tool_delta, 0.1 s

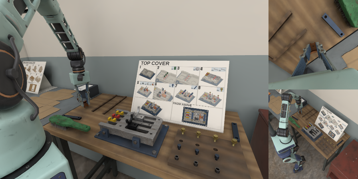R -316 329 737, 0 100 -1, -79 -1 -61, 24. Base. Camera 360, -2 34 94, 100 6 0

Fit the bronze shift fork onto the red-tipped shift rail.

R506498464500500500488 B500500500
